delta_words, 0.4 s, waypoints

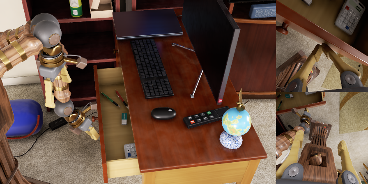R -230 762 788, 0 100 0, -29 0 -96, 100. L -155 1138 921, 48 88 9, 72 -33 -61, 0. Camera 1208, 1 70 72, 100 -2 0

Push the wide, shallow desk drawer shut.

R right 1 down 1 tipaway 0 L right 98 up 6 away 15 tipaway 1 ccw 2 tipright 14
